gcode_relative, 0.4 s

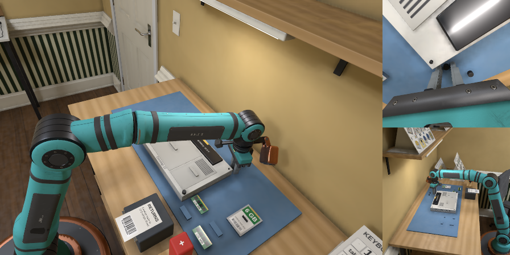R 719 -417 23, 0 0 -100, 59 81 0, 21. Base. Camera 134 -617 743, 60 44 -67, 65 -75 8

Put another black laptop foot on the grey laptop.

G91 G1 X-0.4 Y-0.1 Z-0.4 A0.1 B0.1 C0.0 S8.9
